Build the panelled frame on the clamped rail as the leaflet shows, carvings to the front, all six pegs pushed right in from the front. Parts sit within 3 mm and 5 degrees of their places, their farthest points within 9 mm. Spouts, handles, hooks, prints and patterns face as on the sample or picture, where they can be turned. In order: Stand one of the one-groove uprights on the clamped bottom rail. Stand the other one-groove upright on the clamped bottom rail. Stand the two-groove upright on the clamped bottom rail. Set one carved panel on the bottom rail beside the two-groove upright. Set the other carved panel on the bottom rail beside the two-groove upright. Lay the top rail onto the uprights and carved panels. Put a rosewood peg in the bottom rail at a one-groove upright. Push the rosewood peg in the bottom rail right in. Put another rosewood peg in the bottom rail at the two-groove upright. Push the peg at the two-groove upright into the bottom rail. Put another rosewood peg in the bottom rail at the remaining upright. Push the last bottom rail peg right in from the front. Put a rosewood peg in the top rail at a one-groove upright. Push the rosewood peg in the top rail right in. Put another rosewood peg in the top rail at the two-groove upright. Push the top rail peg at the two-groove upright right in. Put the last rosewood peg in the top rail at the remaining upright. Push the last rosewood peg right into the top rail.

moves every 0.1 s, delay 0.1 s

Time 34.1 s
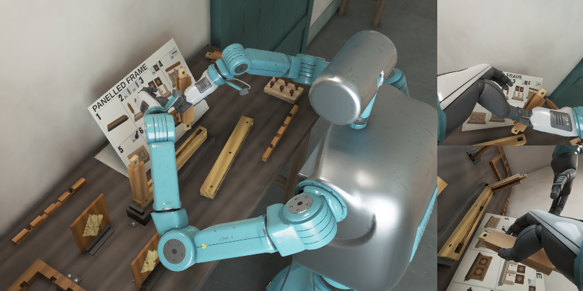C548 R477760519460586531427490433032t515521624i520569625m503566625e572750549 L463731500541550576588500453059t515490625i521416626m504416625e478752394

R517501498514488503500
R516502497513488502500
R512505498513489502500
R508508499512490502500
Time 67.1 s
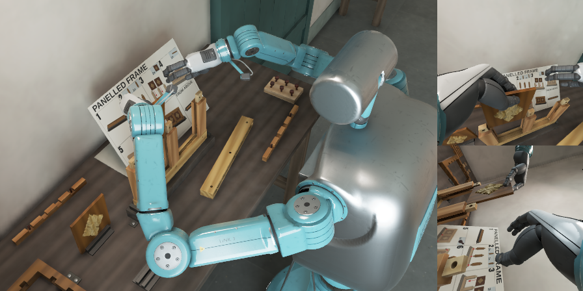C548 R472730518435573521431454444060t515509624i521584625m504585625e572744552 L456720476531577555585503448003t517464624i524448626m504446625e473731380

L498502498
L498495498t500480493i496515493
L498487499
L499480500
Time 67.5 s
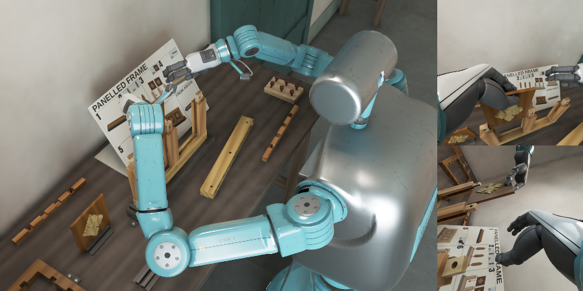C548 R472730518435573521431454444060t515509624i521584625m504585625e572744552 L455719475531577555586502449003t516464624i522448626m504446625e473730381

L500477500e498484505
L500477500
L500481500
L501489500
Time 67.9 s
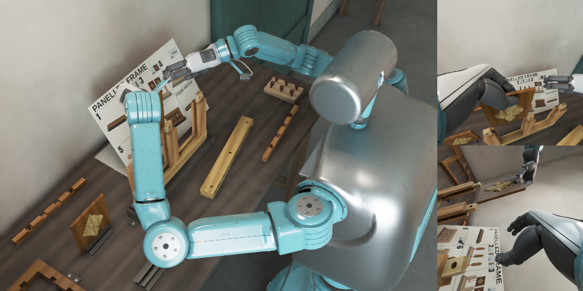C548 R472730518435573521431454444060t515509624i521584625m504585625e572744552 L455710475531577555586502448003t515464624i521448626m504446625e472724383

R500500500
L500499500
hold
L500500500500499500500
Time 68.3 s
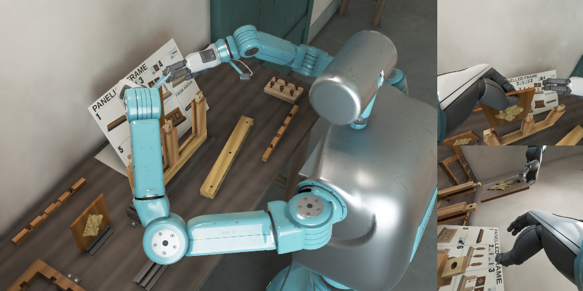C548 R472730518435573521431454444060t515509624i521584625m504585625e572744552 L455708475531577555586502448003t515464624i521448626m504446625e472723384

L499502499501498499500
L498505498501498498500
L497508498501498498500
L498510499500498498500
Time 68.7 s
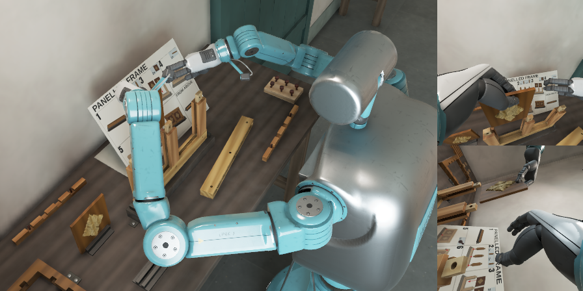C548 R472730518435573521431454444060t515509624i521584625m504585625e572744552 L455709475532576556587501450003t515464624i521448626m504446625e472723383

L499514499
L500516500
L500516500
L500514500
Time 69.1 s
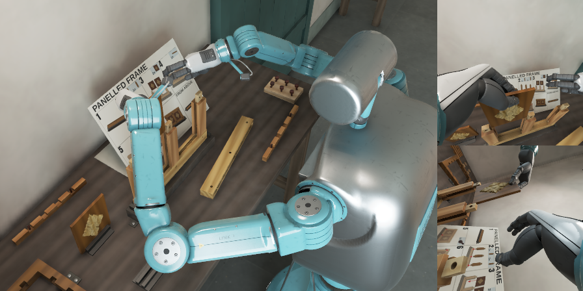C548 R472730518435573521431454444060t515509624i521584625m504585625e572744552 L454715475532576557588500452003t515464624i521448626m504446625e472727381

L501513500
L501511500
L500506500
hold
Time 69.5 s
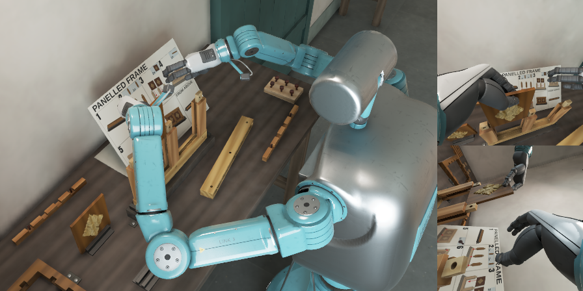C548 R472730518435573521431454444060t515509624i521584625m504585625e572744552 L454721475532576557588500452003t515464624i521448626m504446625e473730379

hold
hold
L500511500
L501523500
L501532500
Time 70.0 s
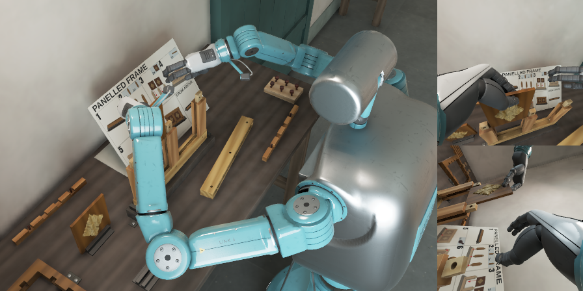C548 R472730518435573521431454444060t515509624i521584625m504585625e572744552 L454722475532576557588500452003t515464624i521448626m504446625e473731379

L501534501
L500536501499499501500
L501536501
L501535500
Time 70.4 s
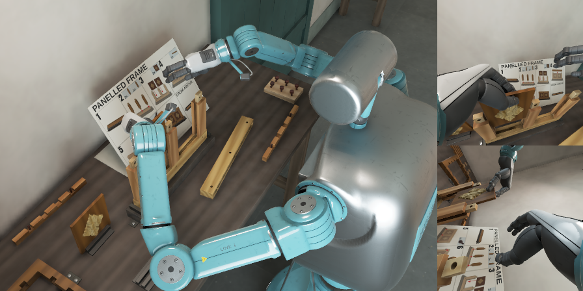C548 R472730518435573521431454444060t515509624i521584625m504585625e572744552 L455737475531576557588500452003t515464624i521448626m504446625e475738375

L501533500
L500528500
L501522501e504506494
L500517501
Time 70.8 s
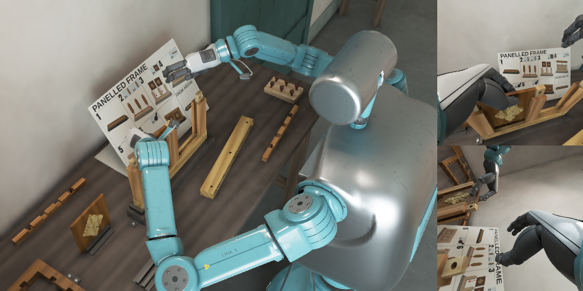C548 R472730518435573521431454444060t515509624i521584625m504585625e572744552 L455751476531577557588500452003t515464624i521448626m504446625e478745371

L500512500
L500507499
hold
hold
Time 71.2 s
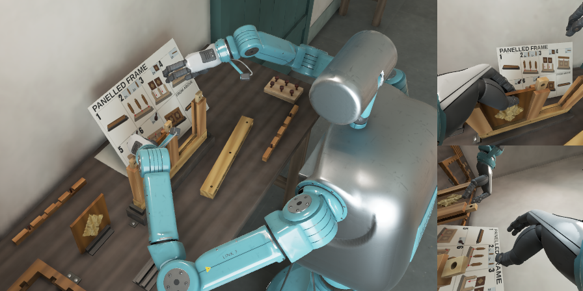C548 R472730518435573521431454444060t515509624i521584625m504585625e572744552 L455756476531576557588500452003t515464624i521448626m504446625e479746370

hold
R503500508499500502500 Lt501490497i499508497m500503499
R507500518499499503500 Lt499500500i499500500m500501500
R512501529499497504500 Lt500501500i500499500m500499500
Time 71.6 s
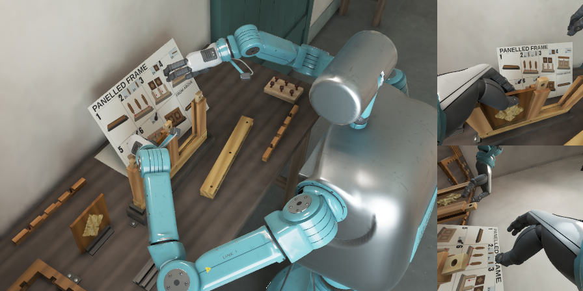C548 R473730520433572520432453444060t515509624i521584625m504585625e573744552 L455756476531576557588500452003t515465625i521447626m504445625e479746370

R514500535499496506500 L500499500t500501500i500498500m500498500
R516501540498496507500 L500489500t500501500m500497500
R517501542498496507500 L498478499t500502500i500497500m500497500
R517501541498497507500 L491471492501501501500t500507500i500490500m500492500
